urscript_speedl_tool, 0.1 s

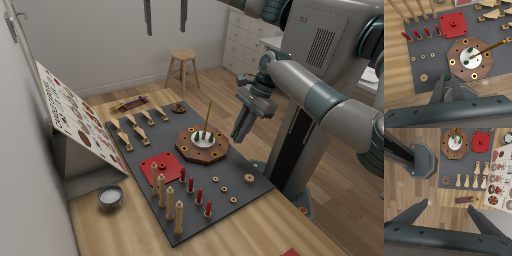R -82 277 952, 0 100 0, -88 0 -47, 128. L 179 503 597, -25 96 -10, -47 -4 88, 17. Base. Camera 622, 4 62 78, 100 -6 0

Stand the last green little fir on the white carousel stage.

speedl(in_tool([0.000, 0.000, 0.000, 0.00, 0.00, 0.00]), a=5) # right
rq_move(0) # right
speedl(in_tool([0.031, 0.199, 0.011, 0.13, 0.02, -0.60]), a=5) # left
rq_move(255) # left
set_base([0.000, 0.000, 0.00])
